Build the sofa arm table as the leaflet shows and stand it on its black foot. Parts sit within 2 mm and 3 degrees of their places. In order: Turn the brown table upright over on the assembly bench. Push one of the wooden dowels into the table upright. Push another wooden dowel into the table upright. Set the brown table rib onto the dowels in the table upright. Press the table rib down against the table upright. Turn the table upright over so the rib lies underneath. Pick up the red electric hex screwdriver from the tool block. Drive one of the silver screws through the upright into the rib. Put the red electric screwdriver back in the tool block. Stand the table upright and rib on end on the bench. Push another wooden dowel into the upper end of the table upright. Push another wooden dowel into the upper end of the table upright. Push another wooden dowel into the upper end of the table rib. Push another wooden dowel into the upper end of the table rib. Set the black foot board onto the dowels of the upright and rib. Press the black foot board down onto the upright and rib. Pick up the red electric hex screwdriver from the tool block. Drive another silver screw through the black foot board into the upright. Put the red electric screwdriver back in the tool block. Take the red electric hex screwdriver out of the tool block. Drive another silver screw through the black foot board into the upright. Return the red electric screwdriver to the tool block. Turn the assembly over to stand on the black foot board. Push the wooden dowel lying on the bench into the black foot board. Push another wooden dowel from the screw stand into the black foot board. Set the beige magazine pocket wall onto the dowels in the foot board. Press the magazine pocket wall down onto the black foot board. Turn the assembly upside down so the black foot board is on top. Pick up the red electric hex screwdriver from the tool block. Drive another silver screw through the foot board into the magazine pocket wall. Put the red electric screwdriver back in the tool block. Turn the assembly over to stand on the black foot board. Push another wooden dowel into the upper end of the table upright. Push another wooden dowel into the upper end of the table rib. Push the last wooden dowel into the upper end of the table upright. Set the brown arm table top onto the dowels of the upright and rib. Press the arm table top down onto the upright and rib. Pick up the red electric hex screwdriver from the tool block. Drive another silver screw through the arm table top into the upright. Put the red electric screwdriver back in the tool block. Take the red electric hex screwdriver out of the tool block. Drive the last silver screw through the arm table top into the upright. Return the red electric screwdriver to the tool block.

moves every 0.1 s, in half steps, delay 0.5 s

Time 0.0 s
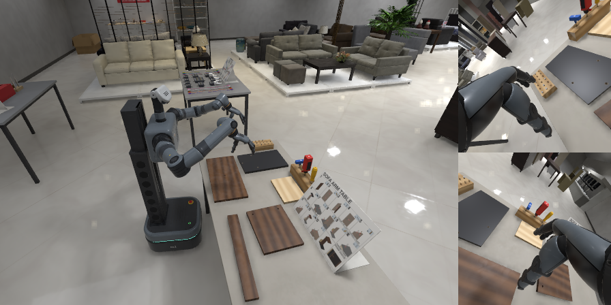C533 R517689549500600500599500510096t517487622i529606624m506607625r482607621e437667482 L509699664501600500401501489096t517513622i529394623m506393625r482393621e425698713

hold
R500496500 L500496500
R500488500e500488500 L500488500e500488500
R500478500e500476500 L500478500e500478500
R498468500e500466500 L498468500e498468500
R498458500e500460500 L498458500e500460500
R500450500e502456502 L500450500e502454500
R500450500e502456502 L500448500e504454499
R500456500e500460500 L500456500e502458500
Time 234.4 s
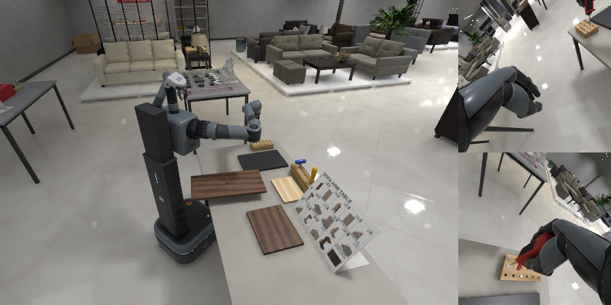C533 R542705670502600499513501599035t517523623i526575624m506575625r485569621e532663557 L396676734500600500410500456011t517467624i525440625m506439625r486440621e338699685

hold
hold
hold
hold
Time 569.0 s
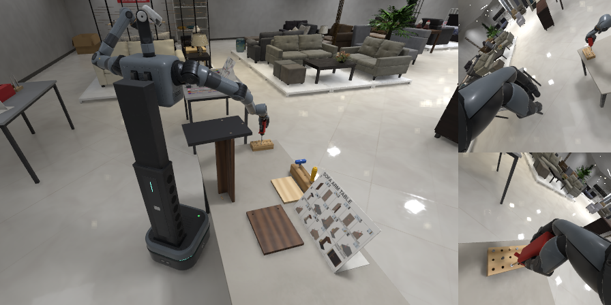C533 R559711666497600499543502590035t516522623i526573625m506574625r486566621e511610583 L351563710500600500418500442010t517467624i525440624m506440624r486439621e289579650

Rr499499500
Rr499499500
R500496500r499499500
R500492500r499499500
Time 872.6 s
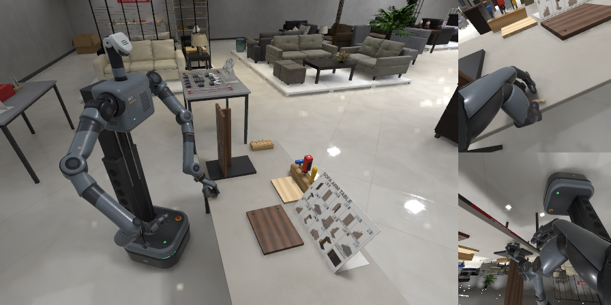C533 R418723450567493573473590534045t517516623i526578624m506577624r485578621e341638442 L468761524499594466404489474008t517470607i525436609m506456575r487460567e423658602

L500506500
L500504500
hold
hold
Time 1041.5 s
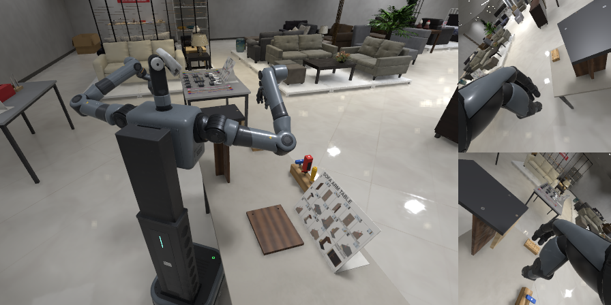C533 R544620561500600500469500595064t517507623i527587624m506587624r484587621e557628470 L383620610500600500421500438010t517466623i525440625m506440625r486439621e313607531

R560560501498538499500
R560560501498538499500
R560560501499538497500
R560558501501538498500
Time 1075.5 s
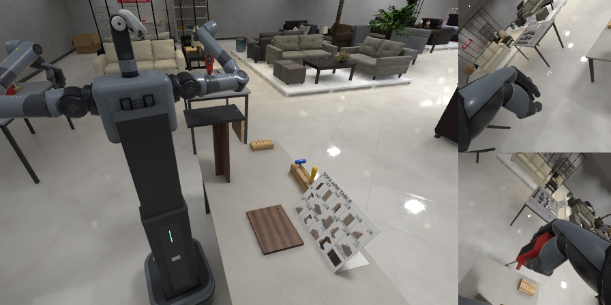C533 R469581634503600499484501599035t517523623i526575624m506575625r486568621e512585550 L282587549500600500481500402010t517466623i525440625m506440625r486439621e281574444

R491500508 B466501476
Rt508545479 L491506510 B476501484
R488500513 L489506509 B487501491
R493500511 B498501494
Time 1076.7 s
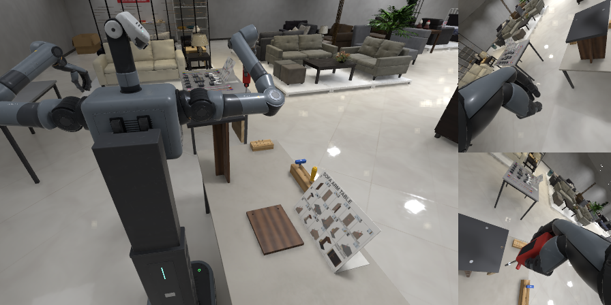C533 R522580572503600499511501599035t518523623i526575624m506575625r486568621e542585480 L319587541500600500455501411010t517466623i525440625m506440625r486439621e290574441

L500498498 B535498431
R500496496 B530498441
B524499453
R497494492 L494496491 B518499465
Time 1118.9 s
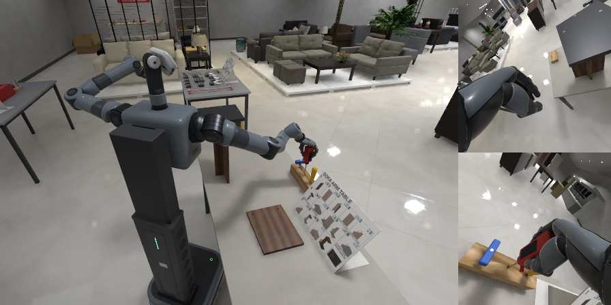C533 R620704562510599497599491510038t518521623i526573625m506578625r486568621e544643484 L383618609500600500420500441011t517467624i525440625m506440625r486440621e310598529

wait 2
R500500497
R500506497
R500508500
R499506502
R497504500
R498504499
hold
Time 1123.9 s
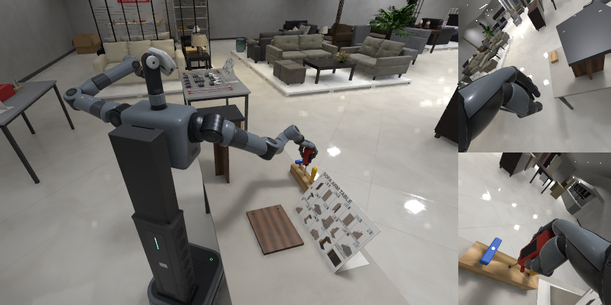C533 R619707562511599498599490510037t517521623i526573624m506578625r486568621e543644485 L382617609501600500420501441011t517467624i525440625m506440625r486440621e310598529

R498500499
R498502496
R499502494
R502502494
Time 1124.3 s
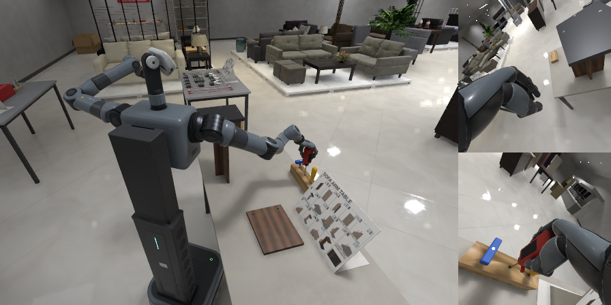C533 R619707562510599498599490510037t517521623i526573624m506578625r486568621e543644485 L382618609501600500420501441011t517467624i525440625m506440625r486440621e310598529

R505502497
R506502499
R505504504
R502504507
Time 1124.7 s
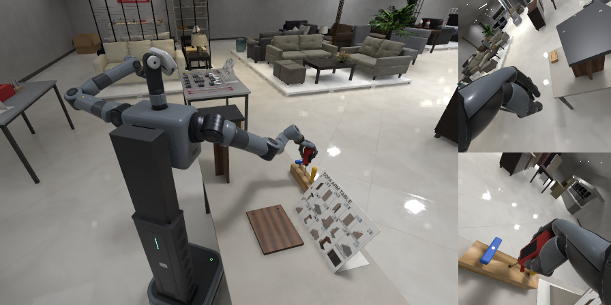C533 R619707562510599497599490510037t517521623i526573624m506578625r486568621e543644484 L383618609500600500419500441011t517467624i525440625m506440625r486440621e310598529

R499504507
R496504505
R495504503
R493504499
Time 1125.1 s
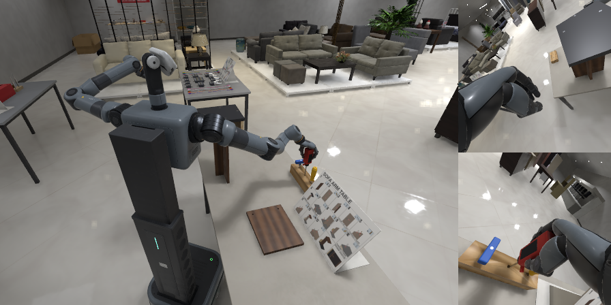C533 R620707562510599498599490510037t517521623i526573624m506578625r486568621e543644485 L383617609500600500420500441011t517467624i525440625m506440625r486440621e310598529

R495504496
R498504493
R499506494
R502506494t505547479i499477493m499474491
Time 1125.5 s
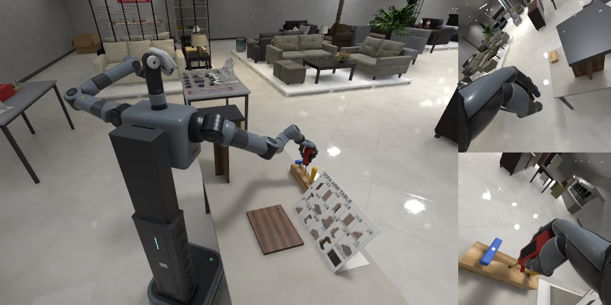C533 R620707563510599497599490510037t517521623i526573624m506578625r486568621e543644486 L383618609500600500420500441011t517467624i525440625m506440625r486440621e310598529

R505506497
R506508499
R503512502
R498514503
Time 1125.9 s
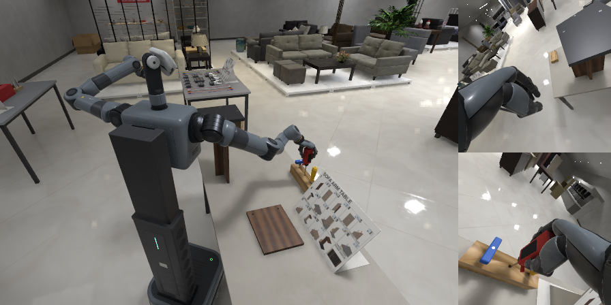C533 R619707562511599498599490510037t517521623i526573624m506578625r486568621e543644484 L383618609500600500420500441011t517467624i525440625m506440625r486440621e310598529

R497516500
hold
hold
hold
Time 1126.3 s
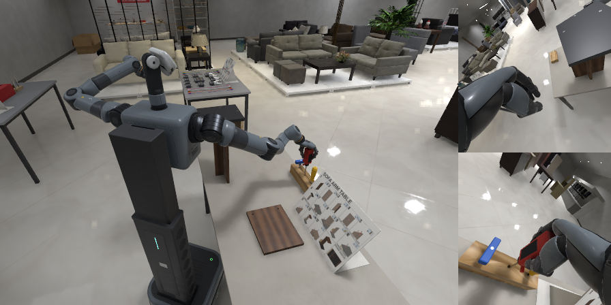C533 R620707562510599498599490510037t517521623i526573624m506578625r486568621e543644485 L383618609500600500420501441011t517467624i525440625m506440625r486440621e310598529

R500508497
R501502496
R504500495
R505502497
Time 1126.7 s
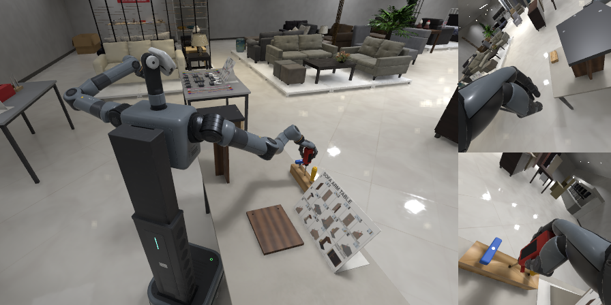C533 R619707562511599498599490510037t517521623i526573624m506578625r486568621e543644485 L382618609501600500420501441011t517467624i525440625m506440625r486440621e310598529

R506502502
R503502505
R499502507
R495502509
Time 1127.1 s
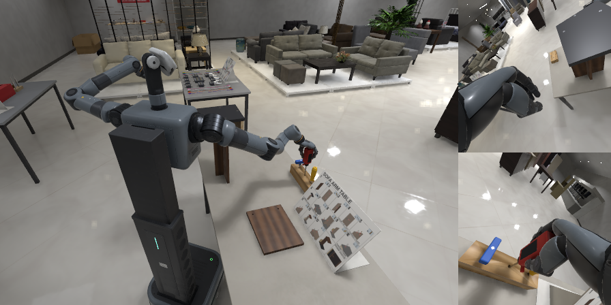C533 R620707562510599497599490510037t517521623i526572624m506578625r486568621e543644484 L383618609500600500420500441011t517467624i525440625m506440625r486440621e310598529

R493502505
R491502498
R492502494e507498488
R496504492
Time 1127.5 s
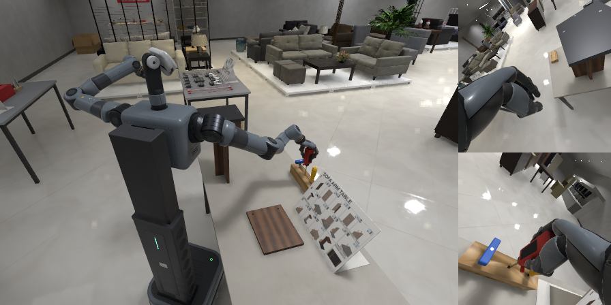C533 R620707562510599497599491509037t517521623i526572624m506578625r486568621e543644485 L383618609500600500420501441011t517467624i525440625m506440625r486440621e310598529

R500504490
R505504491
R508504496
R510506500
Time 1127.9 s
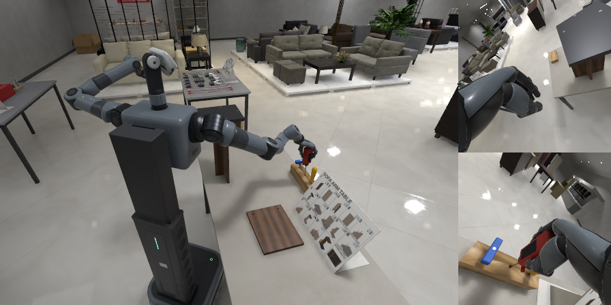C533 R619707563510599497599490510038t516521623i526572624m506578625r486568621e543644485 L383618609500600500419500441011t517467624i525440625m506440625r486440621e310598529

R508506506
R504506508
R499506507
R496506505
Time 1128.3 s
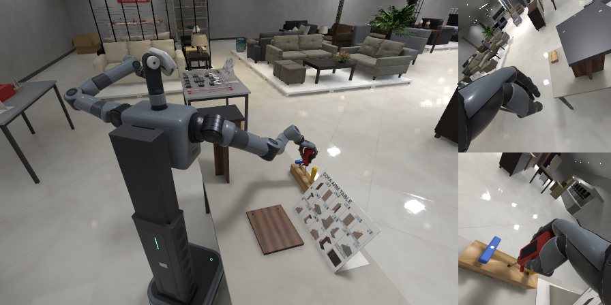C533 R619707561511599498599490510037t516521623i526572624m506578625r486568621e544644483 L383617609500600500420501441011t517467624i525440625m506440625r486440621e310598529

R496510499
R498514493
hold
hold
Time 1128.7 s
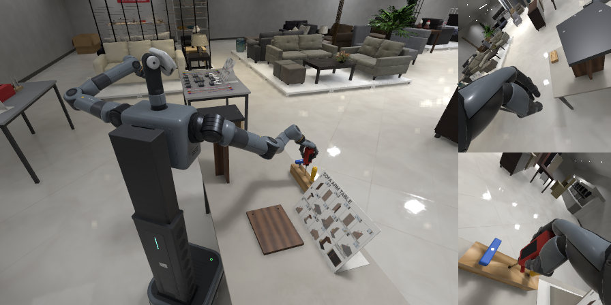C533 R620707563510599498599490510037t516521623i526572624m506578625r486568621e543644486 L383618609500600500420501441011t517467624i525440625m506440625r486440621e310598529

hold
hold
R500514497
Rt507547478i499477493m499474490
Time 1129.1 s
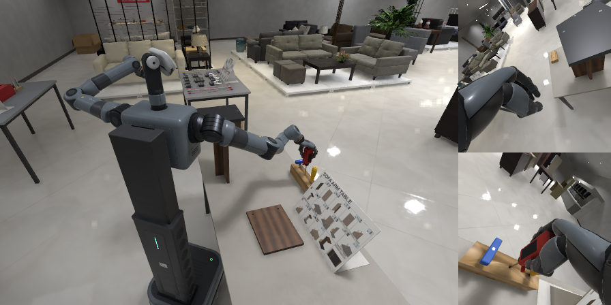C533 R619707562511599498599489510037t516521623i526572624m506578625r486568621e543644485 L382618609501600500420501441011t517467624i525440625m506440625r486440621e310598529

Ri499477493m499474490
Ri499477493m499474491
Ri499477493m499475491
Ri499477493m499475491
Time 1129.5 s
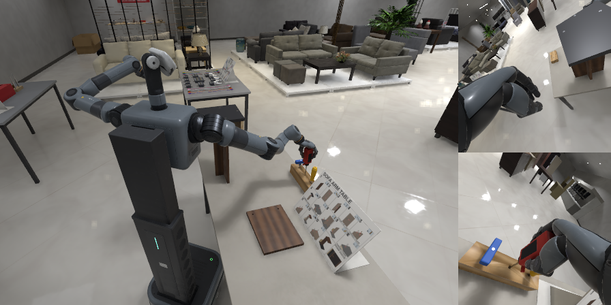C533 R619707562511599498599489510037t516521623i526572624m506578625r486568621e543644485 L382618609500600500420501441011t517467624i525440625m506440625r486440621e310598529

Ri499477493m499475491
Ri499477493m499475491
Ri499477493m499475491
Ri499477493m499475491
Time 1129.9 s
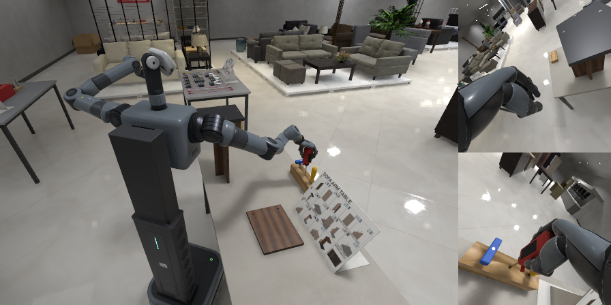C533 R619707562511599498599489510037t517521623i526572624m506578624r486568621e543644485 L382618609501600500420501441011t517467624i525440625m506440625r486440621e310598529

Ri499477493m499475491
Ri499477493m499475491
Ri499477493m499475491
Ri499477493m499475491
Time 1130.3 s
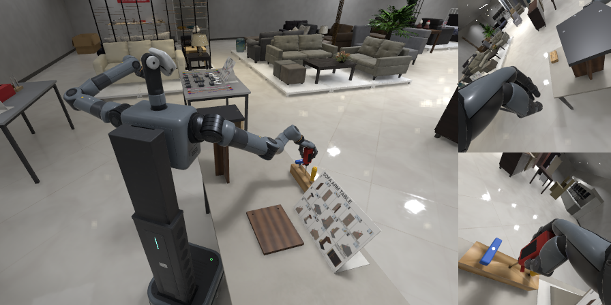C533 R619707562511599498599489510037t517521623i526572624m506578624r486568621e543644485 L382618609501600500420501441011t517467624i525440625m506440625r486440621e310598529

Ri499477493m499475491
Ri499477493m499475491
Ri499477493m499475491
Ri499477493m499475491
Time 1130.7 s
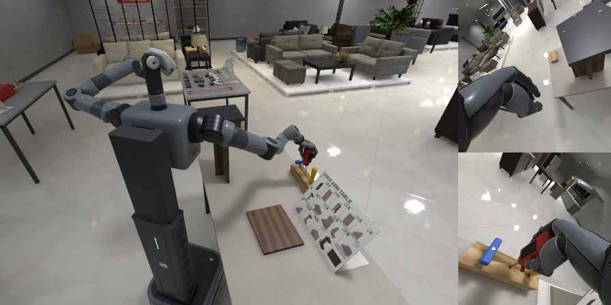C533 R619707562511599498599489510037t517521623i526572624m506578624r486568621e543644485 L382618609500600500420501441011t517467624i525440625m506440625r486440621e310598529

Ri499477493m499475491
Ri499477493m499475491
Ri499477493m499475492
Ri499477493m499475492
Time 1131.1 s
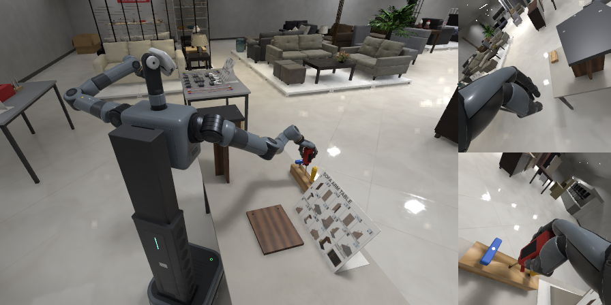C533 R619707562511599498599489510037t517521623i526572624m506578624r486568621e543644485 L382618609500600500420501441011t517467624i525440625m506440625r486440621e310598529

Ri499477493m499475492
Ri499477493m499475491
Ri499477493m499475491
Ri499477493m499475492
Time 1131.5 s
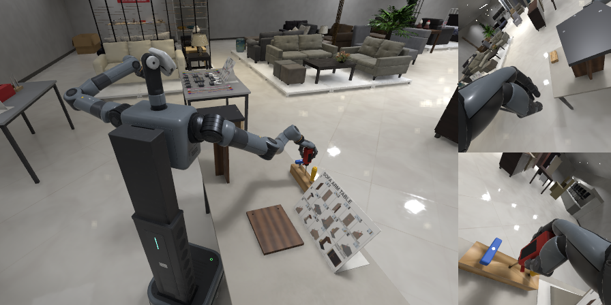C533 R619707562511599498599489510037t517521623i526572624m506578624r486568621e543644485 L382618609500600500420501441011t517467624i525440625m506440625r486440621e310598529

Ri499477493m499475492
Ri499477493m499475492
Ri499477493m499475492
Ri499477493m499475492
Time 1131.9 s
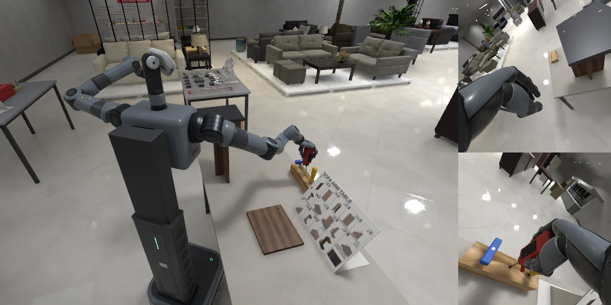C533 R619707562511599498599489510037t517521623i526572624m506578624r486568621e543644485 L382618609500600500420501441011t517467624i525440625m506440625r486440621e310598529

Ri499477493m499475492
Rt505547478i499477493m499475492
Ri499477493m499475492
Ri499477493m499475492
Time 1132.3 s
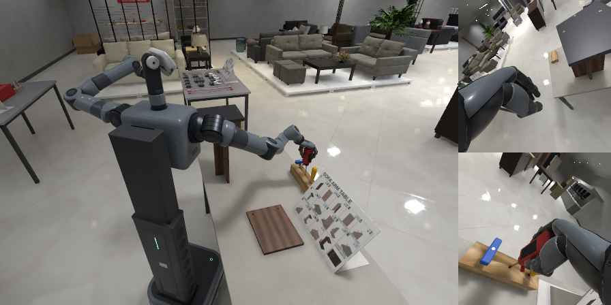C533 R619707562511599498599489510037t517521623i526572624m506578624r486568621e543644485 L382618609501600500420501441011t517467624i525440625m506440625r486440621e310598529

R501508496i499477493m499475492
R501502498i499477493m499475492
R501498498i499477493m499475491
R500494500i499477493m499475491
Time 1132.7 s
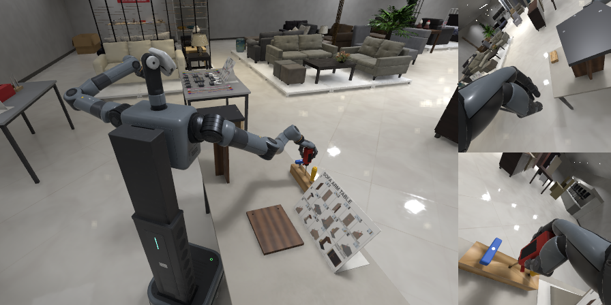C533 R619707562511599498599489510037t517521623i526572624m506578624r486568621e543644485 L382618609500600500420501441011t517467624i525440625m506440625r486440621e310598529

R499494502i499477493m499475491
R499494504i499477493m499475491
Ri499477493m499475491
Ri499477493m499475491
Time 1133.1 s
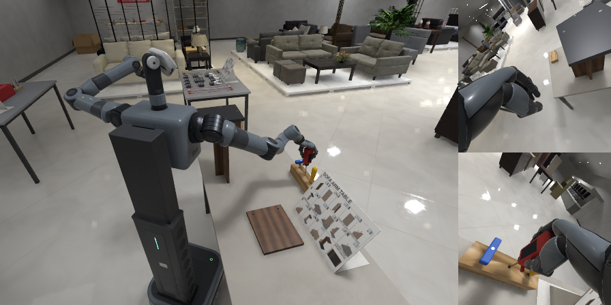C533 R619707562511599497599490509037t517521623i526572624m506578625r486568621e543644484 L383618609500600500420500441011t517467624i525440625m506440625r486440621e310598529

Ri499477493m499475491
Rt506547478i499477493m499475491
Ri499477493m499475491
R500496500i499477493m499475491
